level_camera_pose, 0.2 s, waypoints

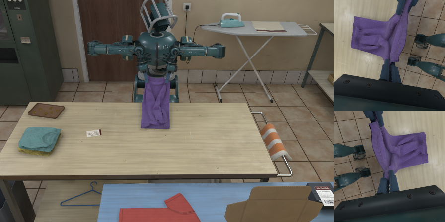R -100 1011 1700, 22 95 -20, 4 -21 -98, 4. L 32 1012 1703, -20 96 -21, -3 21 98, 3. Base. Camera 2050, 2 59 81, 100 -3 0
R475753675522595480504479402004 L508753676480596479497521598003 B500500500

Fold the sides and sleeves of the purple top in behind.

R475753679522596480504479402000 L508753680480596479497520598001 B514500499
